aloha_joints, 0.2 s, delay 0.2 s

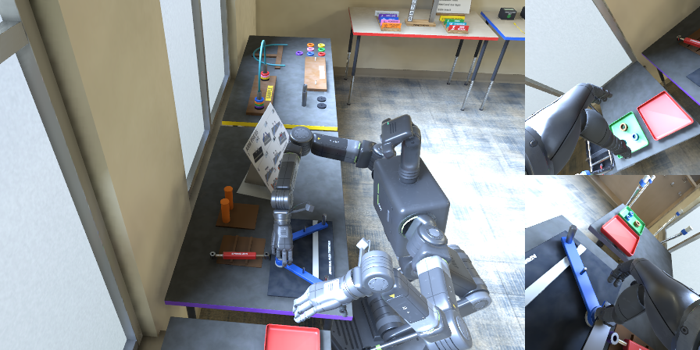R joints 105 23 -103 96 106 -44 -18, 469 48 92, -1 -1 -100, 9 100 -1, 51, tips 20 9 125, 24 75 125, 6 75 125, -10 40 66, -22 39 59. L joints 111 76 -55 90 91 -100 4, 450 460 372, 0 0 -100, -98 21 0, 96, tips 15 12 123, 21 -106 124, 4 -106 125, -13 -107 122, -28 -104 102. Torso joints 184. Base. Camera 663 1043 1313, -8 -77 -63, -99 10 0
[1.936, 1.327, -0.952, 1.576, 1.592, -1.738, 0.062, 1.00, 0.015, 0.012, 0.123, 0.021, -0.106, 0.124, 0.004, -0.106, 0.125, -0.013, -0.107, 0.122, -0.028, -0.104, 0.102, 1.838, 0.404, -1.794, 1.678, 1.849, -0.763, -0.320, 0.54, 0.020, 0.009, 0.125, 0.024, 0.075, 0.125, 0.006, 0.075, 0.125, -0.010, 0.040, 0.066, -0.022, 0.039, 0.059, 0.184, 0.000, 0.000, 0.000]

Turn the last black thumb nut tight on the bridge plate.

[1.938, 1.323, -0.952, 1.578, 1.589, -1.740, 0.067, 1.00, 0.015, 0.012, 0.123, 0.021, -0.106, 0.124, 0.004, -0.106, 0.125, -0.013, -0.107, 0.122, -0.028, -0.104, 0.102, 1.798, 0.393, -1.750, 1.567, 1.896, -0.811, -0.435, 0.37, 0.012, 0.025, 0.123, 0.024, 0.075, 0.125, 0.006, 0.076, 0.125, -0.010, 0.040, 0.065, -0.021, 0.039, 0.059, 0.184, 0.000, 0.000, 0.001]
